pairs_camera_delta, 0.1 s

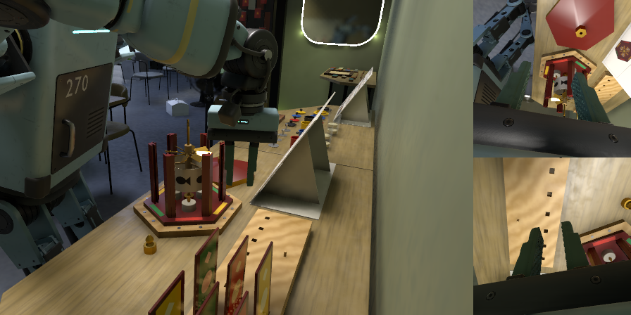R 6 35 581, -5 93 36, -100 -6 1, 24. L -71 -295 1132, -20 98 -3, 91 18 -37, 50. Base. Camera 468, 4 -93 -37

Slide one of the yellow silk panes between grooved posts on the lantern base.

R: position x=+20 y=+27 z=-54 rotation rx=-0.8 ry=+8.4 rz=+3.2 | L: position x=+0 y=+0 z=+0 | base forward=+0 left=+0 turn_left=+0.0
